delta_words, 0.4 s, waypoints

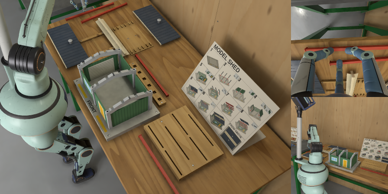R -381 1184 1537, 2 100 -5, 100 -3 -5, 35, tips 0 -26 147, 22 13 147, -22 13 146. Base. Camera 1218, 0 81 59, 100 0 0

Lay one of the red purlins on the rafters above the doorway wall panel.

R right 1 down 34 away 4 ccw 1 close 1t500500500i500500500m499500500 B500500500
